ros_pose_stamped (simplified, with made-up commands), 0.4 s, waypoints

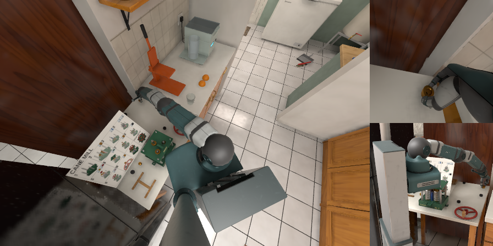R 772 290 22, -1 15 -99, 99 17 2, 13, tips 15 27 124, 16 68 125, 6 44 71. Base. Camera -2 151 929, 41 -15 -90, -35 -94 0
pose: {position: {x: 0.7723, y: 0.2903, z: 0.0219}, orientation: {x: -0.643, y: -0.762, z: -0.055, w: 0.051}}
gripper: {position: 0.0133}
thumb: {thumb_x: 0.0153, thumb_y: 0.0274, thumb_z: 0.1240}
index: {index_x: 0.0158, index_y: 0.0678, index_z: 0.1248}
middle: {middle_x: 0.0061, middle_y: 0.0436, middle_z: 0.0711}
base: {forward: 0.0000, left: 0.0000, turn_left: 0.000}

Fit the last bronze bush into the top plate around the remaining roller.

pose: {position: {x: 0.7612, y: 0.2871, z: 0.0510}, orientation: {x: -0.643, y: -0.762, z: -0.055, w: 0.052}}
gripper: {position: 0.0000}
thumb: {thumb_x: 0.0164, thumb_y: 0.0422, thumb_z: 0.1195}
index: {index_x: 0.0175, index_y: 0.0529, index_z: 0.1203}
middle: {middle_x: 0.0061, middle_y: 0.0436, middle_z: 0.0670}
base: {forward: 0.0001, left: 0.0000, turn_left: 0.000}
